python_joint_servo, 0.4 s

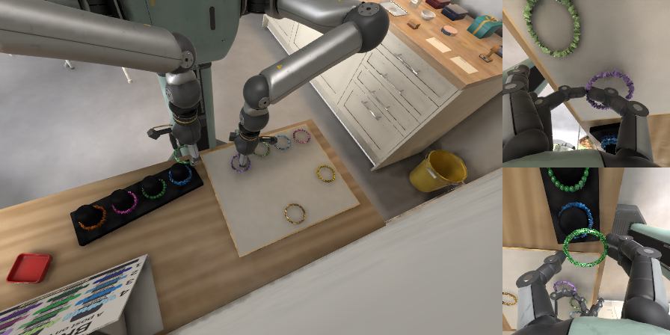R joints 118 21 -114 133 -70 13 9, 365 -112 113, 1 -12 -99, -99 -15 1, 64, tips 0 -41 145, 23 37 146, 0 40 147, -23 83 143. L joints 101 22 -112 117 -67 9 -22, 390 62 37, -15 -4 -99, 89 -43 -12, 3, tips 0 12 129, 23 -87 140, 0 -8 130, -23 -87 141. Torso joints 737. Base. Camera 780 -141 713, -42 28 -86, 40 91 9
right.servo_j([2.065, 0.375, -1.983, 2.319, -1.218, 0.220, 0.149])
right.gripper.move(0.064)
right.move_thumb(0.000, -0.041, 0.145)
right.move_index(0.023, 0.037, 0.146)
right.move_middle(0.000, 0.040, 0.147)
right.move_ring(-0.023, 0.083, 0.143)
left.servo_j([1.757, 0.383, -1.950, 2.034, -1.175, 0.164, -0.391])
left.gripper.move(0.003)
left.move_thumb(0.000, 0.012, 0.129)
left.move_index(0.023, -0.087, 0.140)
left.move_middle(0.000, -0.008, 0.130)
left.move_ring(-0.023, -0.087, 0.141)
torso.move(0.737)
base.move(0.000, 0.000, 0.000)

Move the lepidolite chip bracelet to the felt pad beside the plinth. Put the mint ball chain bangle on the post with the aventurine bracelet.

right.servo_j([2.093, 0.657, -2.071, 2.328, -1.232, 0.196, -0.128])
right.gripper.move(0.049)
right.move_thumb(0.000, -0.027, 0.143)
right.move_index(0.023, 0.026, 0.146)
right.move_middle(0.000, 0.028, 0.146)
left.servo_j([1.668, 0.286, -1.842, 2.073, -1.131, 0.067, 0.030])
left.gripper.move(0.000)
left.move_thumb(0.000, 0.000, 0.121)
left.move_index(0.023, -0.082, 0.143)
left.move_middle(0.000, 0.008, 0.120)
left.move_ring(-0.023, -0.083, 0.143)
